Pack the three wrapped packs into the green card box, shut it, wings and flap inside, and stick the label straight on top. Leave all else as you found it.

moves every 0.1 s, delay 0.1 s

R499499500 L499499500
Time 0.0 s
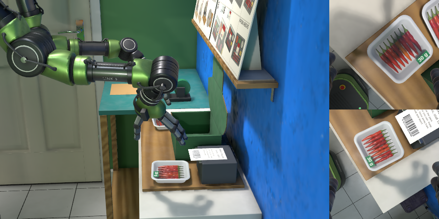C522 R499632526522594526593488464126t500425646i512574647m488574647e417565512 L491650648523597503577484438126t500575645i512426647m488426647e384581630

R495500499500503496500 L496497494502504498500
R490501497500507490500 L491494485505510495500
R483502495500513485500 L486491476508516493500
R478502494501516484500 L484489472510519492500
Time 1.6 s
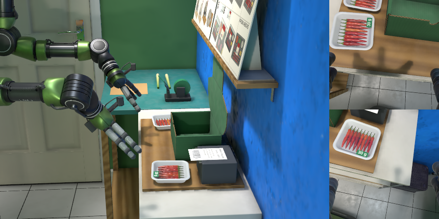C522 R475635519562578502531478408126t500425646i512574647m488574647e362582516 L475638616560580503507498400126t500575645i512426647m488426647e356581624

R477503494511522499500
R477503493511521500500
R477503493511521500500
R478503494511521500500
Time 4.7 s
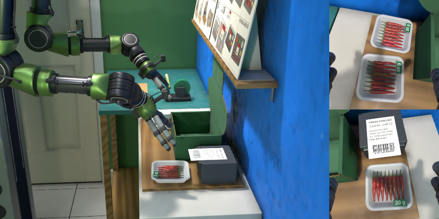C522 R506637543561579501503500400126t500425646i512574647m488574647e386580532 L503637643561579509515500401126t500575645i512426647m488426647e383581636

hold
hold
hold
hold
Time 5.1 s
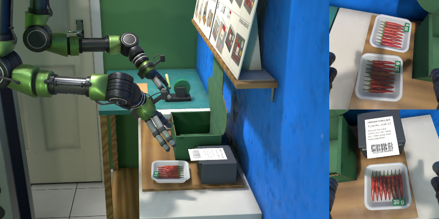C522 R506637543561579502503500400126t500425646i512574647m488574647e387580531 L503637642561579510515500401126t500575645i512426647m488426647e383581636

hold
hold
R499519499500500504500 L498514500499500508500
R501540498500501509500 L500531502498500515500
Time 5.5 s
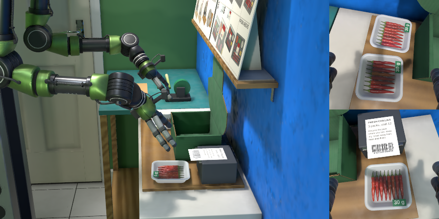C522 R506637543561579502503500400126t500425646i512574647m488574647e387580532 L503637642560579509515500401126t500575645i512426647m488426647e383581637

R502555499500501511500 L502547503497501520500
R503556499500501509500 L502553503497501520500
R501551500 L500554501498500514500
R499544499 L498550499
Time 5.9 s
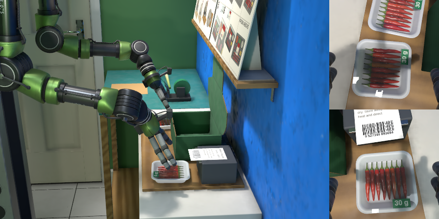C522 R506655543552585501502500400126t500425646i512574647m488574647e394582531 L504653643542590506515500401126t500575645i512426647m488426647e393582639

R497536500 L497542499
R497528499 L497533499
R498518500 L499520500500500500500
hold
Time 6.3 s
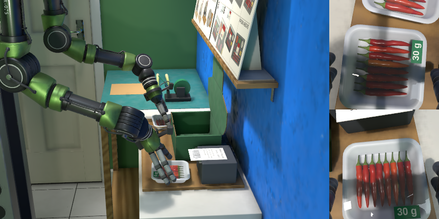C522 R506667542552586501502500400126t500425646i512574647m488574647e399582530 L503667643539592506515500401126t500575645i512426647m488426647e400582640

L500503500
R500500500
hold
hold
Rt500505500i500495500m500495500 Lt500495500i500505500m500505500
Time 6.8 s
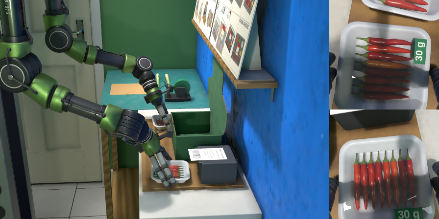C522 R506669543552586501502500400126t500425646i512574647m488574647e400582530 L503669643539592506515500401126t500575645i512426647m488426647e402582640

hold
Lt500495500i500505500m500505500
Rt500504500i500496500m500496500 Lt500496500i500504500m500504500
Rt500501500i500499500m500499500 Lt500499500i500501500m500501500
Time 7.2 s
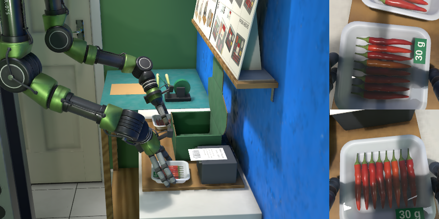C522 R506669542552586501502500400121t500430646i512568647m488568647e400582530 L503669643539592506515500401121t500570645i512432647m488432647e402582640

Rt500505502i500497501m500497501 Lt500495502i500503501m500503501
Rt500510503i500494502m500494502 Lt500490503i500507502m500506502
Rt500512503i500491502m500492502 Lt500488504i500509503m500509503
Rm500492502 Lt500489503
Rt500511502i500490502m500491502 Lt500489502i500510502m500510502
R498492499 L499490500
R496479499m500491502 L499474500
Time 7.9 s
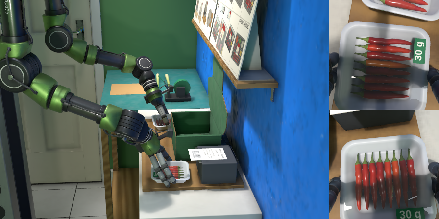C522 R506669542552586501502500400118t500433646i512568647m488567647e400582530 L503669643539592506515500401118t500568646i512433647m488433647e402582640

R492465499 L500456500
R487455499 L499444500
R486450499 L500438498
R489448499 L501437495
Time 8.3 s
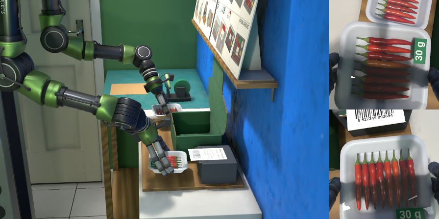C522 R503657542552586501502500400118t500432646i512567647m488567647e395582531 L503655643539592506515500401118t500568646i512433647m488433647e397582640

R493447499 L506445486500501500500
R496447499 L515459471
R497456499 L522475457500502500500
R498473500 L527487447500503500500
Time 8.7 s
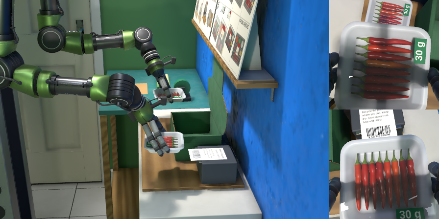C522 R501639542552585501502500400118t500432646i512567647m488567647e388580532 L506637637539592506514500401118t500568646i512433647m488433647e396582639

L527495444
L528499443499503500500
L528500443499503500500
L528500443
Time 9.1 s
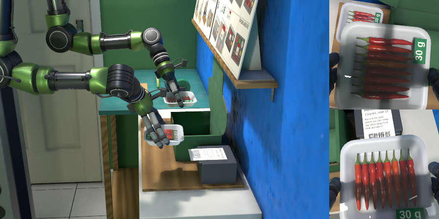C522 R501635542552586501502500400118t500432646i512567647m488567647e387580532 L516636618538592505511501401118t500568646i512433647m488433647e405582640

R499499500 L528500443500503499500
L527500443499503499500
L522500453
L513499471
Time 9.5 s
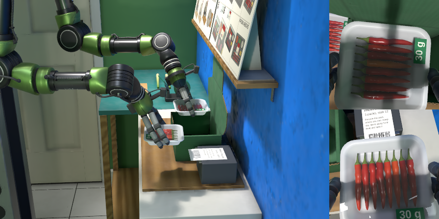C522 R501635542552586501502500400118t500432646i512567647m488567647e386580532 L526636599539592504508501400118t500568646i512433647m488433647e417581636

L505499488
hold
hold
hold
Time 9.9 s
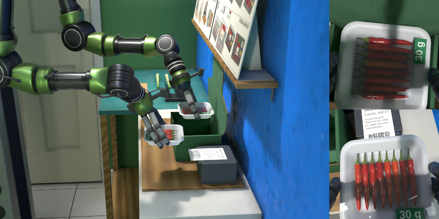C522 R501635542552586501502500400118t500432646i512567647m488567647e386580532 L528636594539592503508500400118t500568646i512433647m488433647e422579633

hold
hold
R500499500
hold
R500499501 L499499501
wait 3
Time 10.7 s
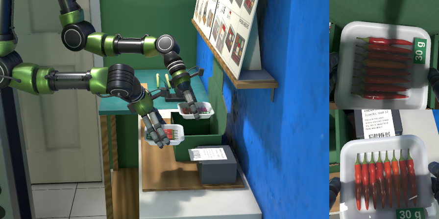C522 R501635542552586501502500400118t500432646i512567647m488567647e387580532 L528636594539592503508500400118t500568646i512433647m488433647e422579634

L501517501
L502535501
L501550501
L500553501
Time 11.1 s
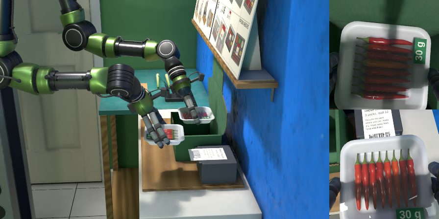C522 R501635542552586501502500400118t500432646i512567647m488567647e387580532 L529643594539592503508500400118t500568646i512433647m488433647e423579633

L499552501
L498550500
L498543500
L498533500
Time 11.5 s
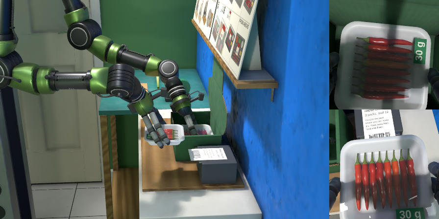C522 R501635542552586501502500400118t500432646i512567647m488567647e387580532 L529661594539592503508500400118t500568646i512433647m488433647e428578632

L499520501
L499509501
hold
hold
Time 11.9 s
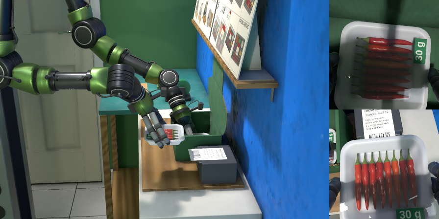C522 R501635542552586501502500400118t500432646i512567647m488567647e387580532 L529668594539592503508500400118t500568646i512433647m488433647e432576631

hold
L499499500
hold
L499499499
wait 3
Lt500491502i500507502m500506502
Lt500497501i500502501m500502501
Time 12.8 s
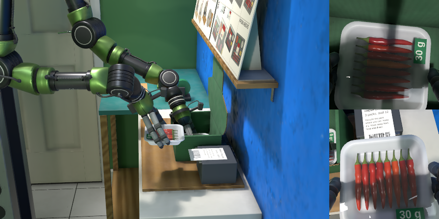C522 R501635542552586501502500400118t500432646i512567647m488567647e387580532 L529668594539592503508500400119t500568646i512432647m488432647e432576631

Lt500501500i500499500m500499500
Lt500502500i500498500m500499500
Lt500503500i500497500m500497500
Lt500504500i500496500m500496500
Lt500504500m500496500
Lt500503500i500498500
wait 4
L499495500
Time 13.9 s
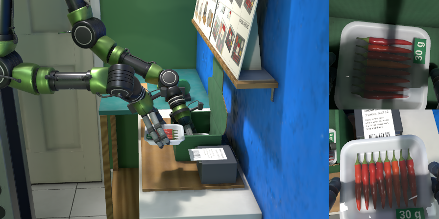C522 R501635542552586501502500400118t500432646i512567647m488567647e387580532 L529668594539592503508500400126t500575645i512426647m488426647e432576631

L499478500
L499457500
L499442501
R500499503 L499436502
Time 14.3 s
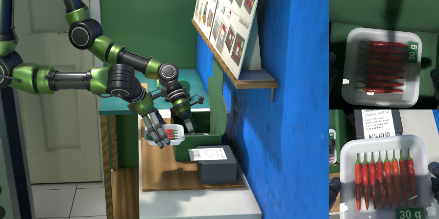C522 R501635542552586501502500400118t500432646i512567647m488567647e387580532 L529660594539592503508499400126t500575645i512426647m488426647e429577632

R509500520500499500500 L498437508501501499500
R520500539 L498442517501501498500
R529501555500498500500 L497459534501501495500
R532500561 L496477549501501493500
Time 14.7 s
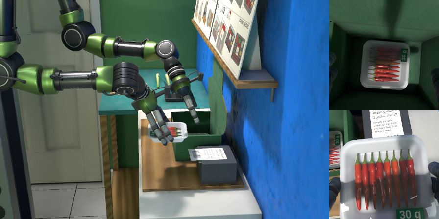C522 R505635549552586501502500400118t500432646i512567647m488567647e389581530 L529639597541591503507500400126t500575645i512426647m488427647e422579634

R532500563 L494492560500501491500
R531500562501498500500 L493498564500501490500
R531500562 L493501566501501490500
R531500561501498500500 L493502565501501490500
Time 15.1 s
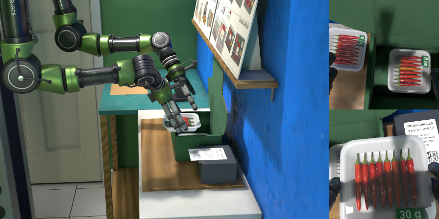C522 R517636570551586502504500400118t500432646i512567647m488567647e403582529 L527636616550587502505499400126t500575645i512426647m488427647e413581639

R530503560500498500500 L494502565501501490500
R528509556 L494502561501501490500
R520524541 L495501543501501493500
R512539524501499500500 L497500523
